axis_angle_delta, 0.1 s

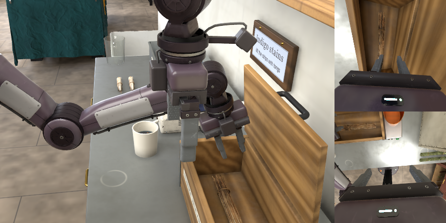R 503 -98 457, 0 0 -100, 0 -100 0, 110. L 689 157 233, 33 0 -94, 94 0 33, 39. Camera 408 -570 749, 14 87 -47, 99 -15 1

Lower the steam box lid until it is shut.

right position: 0.0 0.0 0.0
left position: 0.2 0.2 5.4; rotation: 0.05 -1.00 0.00 7.6; gripper: 3.5
